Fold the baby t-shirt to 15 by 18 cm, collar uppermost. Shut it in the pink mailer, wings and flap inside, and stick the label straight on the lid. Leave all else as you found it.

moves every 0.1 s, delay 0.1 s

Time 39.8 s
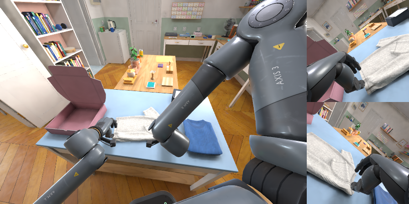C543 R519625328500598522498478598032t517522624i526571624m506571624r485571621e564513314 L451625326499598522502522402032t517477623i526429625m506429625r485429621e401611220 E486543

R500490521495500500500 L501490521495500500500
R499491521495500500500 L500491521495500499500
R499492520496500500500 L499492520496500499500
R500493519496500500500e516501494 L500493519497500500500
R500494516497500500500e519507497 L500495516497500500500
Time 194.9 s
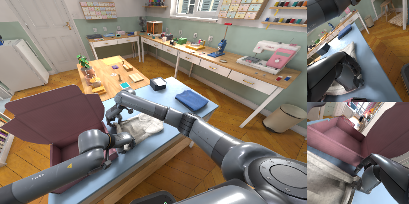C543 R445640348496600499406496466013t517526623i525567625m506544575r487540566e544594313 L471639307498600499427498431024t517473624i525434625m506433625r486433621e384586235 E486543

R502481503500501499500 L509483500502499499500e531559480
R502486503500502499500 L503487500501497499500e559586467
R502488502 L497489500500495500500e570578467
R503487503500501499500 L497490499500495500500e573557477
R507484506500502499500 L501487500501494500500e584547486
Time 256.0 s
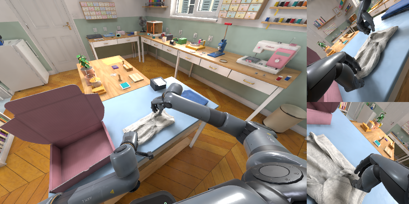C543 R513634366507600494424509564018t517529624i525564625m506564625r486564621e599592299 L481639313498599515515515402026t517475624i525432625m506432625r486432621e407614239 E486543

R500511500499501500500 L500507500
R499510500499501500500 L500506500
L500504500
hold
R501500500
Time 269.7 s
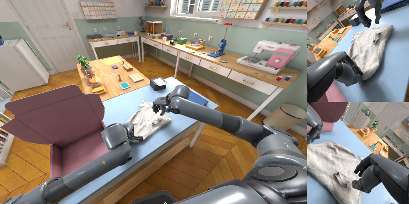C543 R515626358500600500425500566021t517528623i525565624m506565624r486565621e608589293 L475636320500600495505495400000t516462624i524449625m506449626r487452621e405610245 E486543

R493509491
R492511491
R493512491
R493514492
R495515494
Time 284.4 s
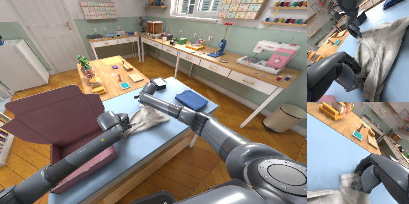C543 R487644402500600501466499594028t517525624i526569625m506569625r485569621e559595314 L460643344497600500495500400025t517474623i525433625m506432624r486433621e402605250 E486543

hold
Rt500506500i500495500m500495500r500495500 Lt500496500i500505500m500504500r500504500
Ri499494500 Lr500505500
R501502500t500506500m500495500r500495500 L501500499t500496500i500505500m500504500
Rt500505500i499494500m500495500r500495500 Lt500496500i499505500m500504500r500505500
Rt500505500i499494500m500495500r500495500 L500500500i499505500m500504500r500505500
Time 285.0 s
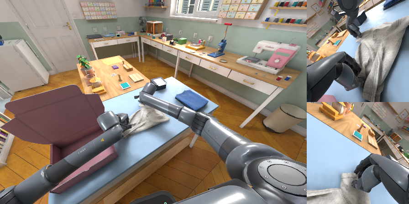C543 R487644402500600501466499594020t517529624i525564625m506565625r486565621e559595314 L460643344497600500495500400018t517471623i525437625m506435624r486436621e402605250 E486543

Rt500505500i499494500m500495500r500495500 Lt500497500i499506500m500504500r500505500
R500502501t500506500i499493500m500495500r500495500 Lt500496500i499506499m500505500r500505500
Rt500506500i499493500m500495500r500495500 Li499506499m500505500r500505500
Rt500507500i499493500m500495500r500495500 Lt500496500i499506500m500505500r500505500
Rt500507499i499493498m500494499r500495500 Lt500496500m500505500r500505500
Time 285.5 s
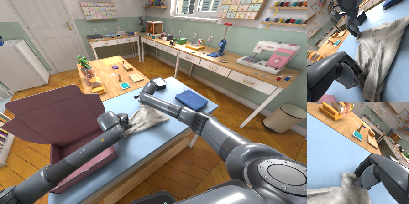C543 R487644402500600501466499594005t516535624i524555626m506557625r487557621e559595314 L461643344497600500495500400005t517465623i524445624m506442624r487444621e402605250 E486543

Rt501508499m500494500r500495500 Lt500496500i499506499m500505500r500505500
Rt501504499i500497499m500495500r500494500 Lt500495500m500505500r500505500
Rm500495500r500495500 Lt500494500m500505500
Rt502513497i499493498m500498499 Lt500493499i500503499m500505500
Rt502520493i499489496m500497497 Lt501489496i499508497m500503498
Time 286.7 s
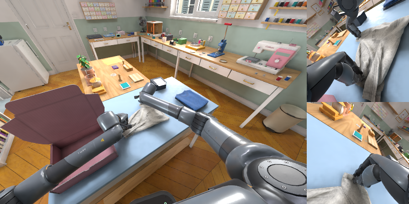C543 R487644402500600501466499594000t515538625i524551625m506551625r487548621e559595314 L461643344497600500495500400000t516461624i524448625m506451624r487452621e402605250 E486543

R501495500500497500500 L498486504500497502500
R501492499500497500500 L497484505500496503500
R500491499499496500500 L496485506500496503500
R500492499499495500500 L496488508500495503500
R501492499500495500500 L494493509500494504500
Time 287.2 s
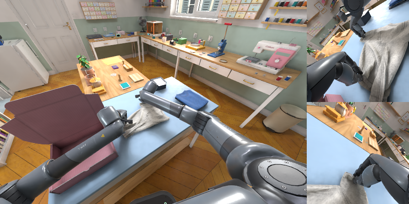C543 R487642401500600500461500592000t515538625i524551625m506551625r487548621e560594315 L459636346493600500501500400000t516461624i524448625m506451624r487452621e403604254 E486543

R501493499500495500500 L493497510499494504500
R501494499500495500500 L492500512499494503500
R500494499500495500500 L492502514500494502500
R501494499500495500500 L490503514500494502500
R501495499500495500500 L489503514500494502500
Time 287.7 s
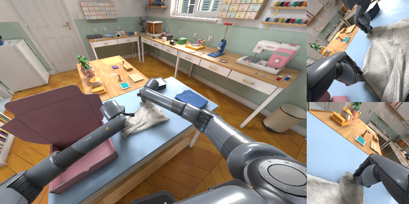C543 R487638401500600500452500588000t515538625i524551625m506551625r487548621e562592315 L455634352487599498513500401000t516461624i524448626m506451624r487452621e406602260 E486543

R501496499500496500500 L490503515500494502500
R501497499500496500500 L490504514500495502500
R501498499500496500500 L491505513500496502500
R500498499500497500500 L493505511500496501500
L495503506
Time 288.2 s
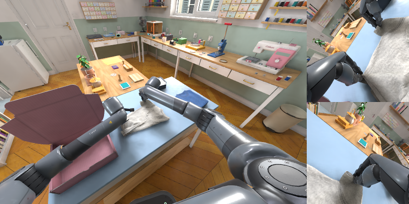C543 R488636400500600500445500583000t515538625i524551625m506551625r487548621e564591316 L449636360484599496522500403000t516461624i524448626m506452624r487452621e409601264 E486543

hold
hold
hold
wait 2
L500500500
R501498498
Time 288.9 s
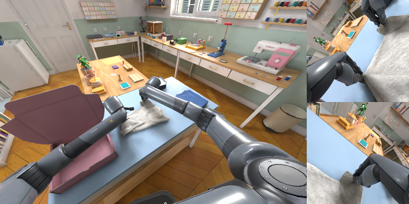C543 R488636400500600500444500583000t515538625i524551625m506551625r487548621e564591316 L448637361484599496524500403000t516461624i524448626m506452624r487452621e410601265 E486543

R503493493500499500500 L500499499
R506489489501498501500 L501499498501500500500
R507486485502497501500 L501499498
R508486483502497501500 L500499497502499501500
R508485482502497502500e523499494 L500499497
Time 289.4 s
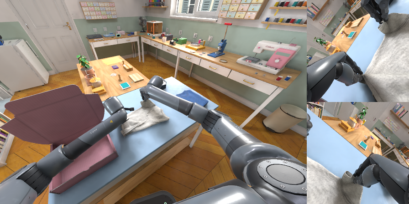C543 R490631395499600503441497581000t515538625i524551625m506551625r487548621e570592314 L448637361484599497524501403000t516461624i524448626m506452624r487452621e409602265 E486543

R509487480501496502500 L500499496502500500500
R510490479501496502500 L501499496
R510494478502496502500 L501499496502500500500
R511498478503496502500 L501500495503500500500
R511502478503496503500 L502501494503499500500
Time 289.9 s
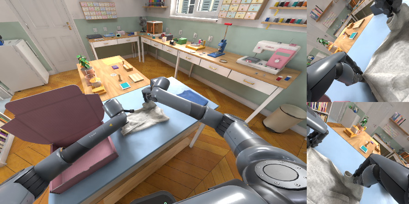C543 R495626384495600507436492576000t515538625i524551625m506551625r487548621e583593310 L448637359483599501525505403000t516461624i524448626m506452624r487452621e408602263 E486543

R510505478503495503500 L502501494503499500500e496501495
R511508478503495503500 L502501494504499500500
R510511480503495503500 L502502494503499500500
R509512481503496503500 L502503494503499500500
R508512484503497504500 L503504495504499500500
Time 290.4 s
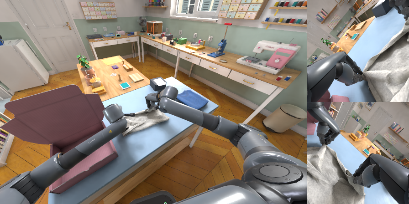C543 R501629373488599512430483569000t515538625i524551625m506551625r487548621e595596300 L450637356483598507526511404000t516461624i524448626m506452624r487452621e407604259 E486543

R508513486503497504500 L503505495504499500500
R507515488503497504500 L502506495504498500500
R505515489503498503500 L502506496504498500500
R505514491503498503500 L502506496503499500500
R504511493 L501505497502499501500
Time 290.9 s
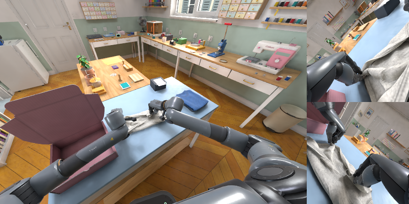C543 R504637366481597517428474565000t515538625i524550625m506551625r487548621e602600290 L451640354483598514529518406000t516461624i524448626m506452624r487452621e407606255 E486543

R502506497501499501500
L500501500501500500500
R500500500 L500500500
hold
hold
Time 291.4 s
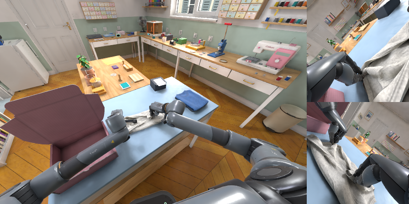C543 R505639364479596518428472563000t515538625i524550625m506551625r487548621e604601287 L451641353483597515529520406000t516461624i524448626m506452624r487452621e407607254 E486543

hold
R499502501497500497500 L499501502498500500500
R499505501495500495500 L497503504497500499500
R499506501494500494500 L497503505497500499500
R499505500495500494500 L497502504497500499500
R499502500497500496500 L498501503
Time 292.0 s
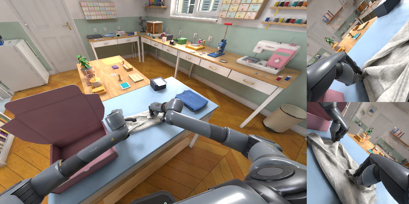C543 R505641365485598513426481565000t515538625i524550625m506551625r487548621e602599290 L450642354484598512529516406000t516461624i524448626m506452624r487452621e407607255 E486543

hold
hold
hold
R500500500t504522492i499488495m500496497r500501500 Lt504474489i499517493m500505497r500499500
Rt503510496i500498499m500502499r499507500 L500500499t502488495i500506497m500497499r499493500
Rt502497499i501511501m500510500r499512500 Lt501503498i501492500m500488500r499487500
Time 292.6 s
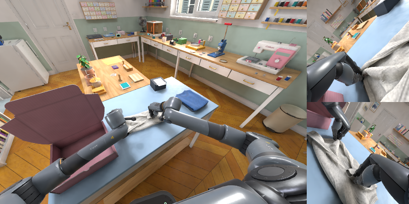C543 R505641365489599510426485565000t515538625i524550625m506551625r487548621e601599292 L450643355484598511529515406000t516461624i524448626m506452624r487452621e407607256 E486543

Rt502492499i501514501m500512500 Lt501509499i501487500m500486500r499489500
Rt502491499i501515500r499509500 Lt501511500i501488499m500486501r499491500
Ri501508499r499506500 Lt500508501i501494499m500494501
Rt500498500i500502499 Lt500503501r500497500
Ri500499499 Li500501500
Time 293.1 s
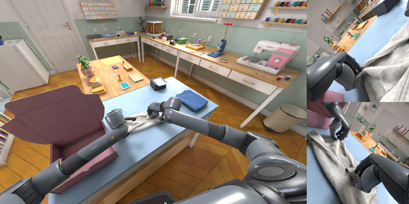C543 R505642365489599510426485565018t517530623i525565625m506564624r486563621e601599292 L450643355484598511529515406018t517470623i525436624m506436624r486437621e407607256 E486543

Lt500499500
Ri500499500
R501500498499500499500 L501497500500500499500
R503500495499500498500 L501491500499500498500
R504499492498500497500 L502486499498502498500
R506498489497500497500 L503484498498504497500
R506498488497500497500 L504483497498506496500
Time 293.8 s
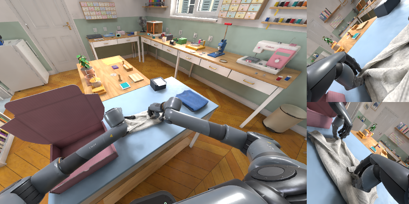C543 R506642363491599508425488566017t517530623i525564625m506564624r486564621e602598292 L450639355486599509529513405017t517470624i525436624m506436625r486437621e407606256 E486543

R506498488497500497500 L505484494498508496500e490492499
R506498490498500498500 L506486493499508497500
R505497491498500498500 L505489493499507498500
R504498493 L503493494499505499500
L502497497
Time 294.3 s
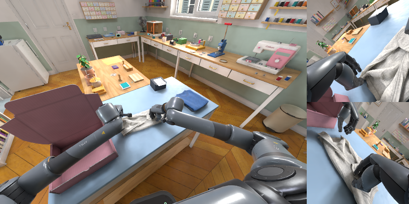C543 R509640357496600504425494566017t517530623i525563625m506564624r486564621e605595291 L453632352493599508517509402017t517470624i525436624m506436625r486437621e403603255 E486543

hold
hold
hold
R500490501500498500500t500494500i501505500m500505500r499506500 L502497495500503499500t500505500i500495500m500495500r499494500
R499480503500495499500 L504494490499506499500t500506500
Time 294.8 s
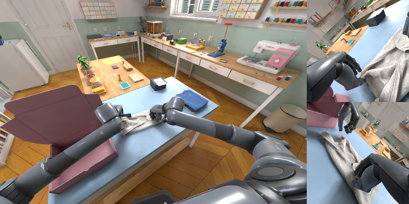C543 R510640356496600503425495566017t517530623i525564625m506564624r486564621e605595290 L454631351494600507514508401017t517470624i525436624m506436625r486436621e402602255 E486543

R498476504499493499500 L505492486499508499500
R497476505499492499500i500502500m500502500 L506492484499510498500i500498500
R495479507499489499500 L506492482499511498500
R493482509500485499500 L507491481499512498500
R491484511500483499500 L508492480499513498500
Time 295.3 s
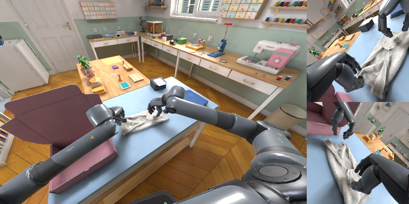C543 R508628359498600501415497552028t517524623i526569625m506569624r485570621e605588297 L457627342498600506497506400028t517476624i526431624m506431625r485431621e398601250 E486543

R489485511500483499500 L508493480499513498500
R487488512500484499500 L508494480499513499500e488490488
R485490513499484499500 L507494481499512499500
R485492514499485499500 L507495483500511500500
R485495514500486499500 L506497485500511500500
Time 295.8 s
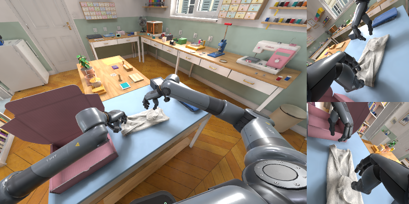C543 R501621366499600500403499523028t517524623i526569625m506569624r485570621e596583307 L462623332501600505474505404028t517476624i526431625m506431625r485431621e392597243 E486543

R486497512500489500500 L505498487500509500500
R488498509500491500500 L504498489500507500500
R494499505
R498499502501498500500 L501499498
hold
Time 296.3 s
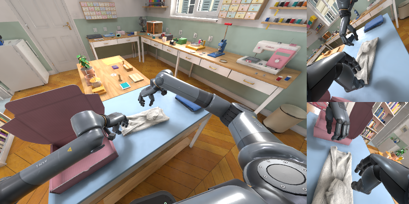C543 R496620370500600500400500507028t517524623i526569625m506569624r485570621e586582314 L464622326501600505462505408028t517476624i526431625m506431625r485431621e390595240 E486543

L500500500500501500500
hold
hold
R489500496500499500500 L501500501500503499500
R478501493500497500500 L502500503500506500500
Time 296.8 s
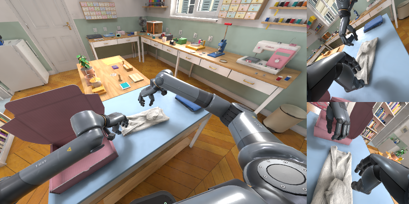C543 R495620370500600500400500507028t517524623i526569625m506569624r485570621e586582314 L464622326502600505460505408028t517476624i526431625m506431625r485431621e390594239 E486543

R471501492500495500500 L502500505500508500500
R468502491500494500500 L502501505499509500500
R465503490500493500500e475498509 L502502505499510500500
R464503489500492500500 L503502505500511500500
R464504489500492500500 L503503506500513500500
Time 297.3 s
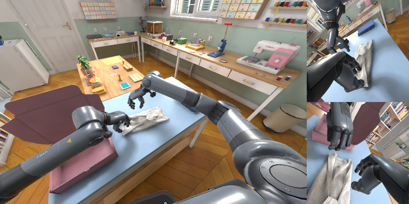C543 R480621366500600500400500497028t517524623i526569625m506569624r485570621e575582318 L465623328502600503447504415028t517476624i526431625m506431625r485431621e389592242 E486543

R464507489500492500500 L502504506500513500500
R467508490501491500500 L502505506500514500500
R471509491501490500500 L503506505500514500500
R476509492500491500500 L503507504500515500500
R481510492500491500500 L503507503500514500500
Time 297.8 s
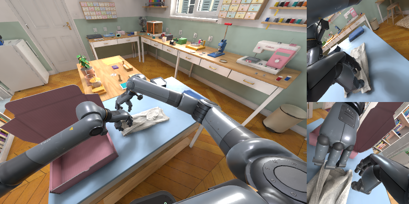C543 R460625360500600500402500479028t517524623i526569625m506569624r485570621e559582320 L466626332502600503426503433028t517476624i526431625m506431625r485431621e389589247 E486543

R487511494500492501500 L502508503500512500500
R492512496500494501500 L502509502500509500500
R496514497 L501512502
R498516497 L501515502
R498518497 L501518501
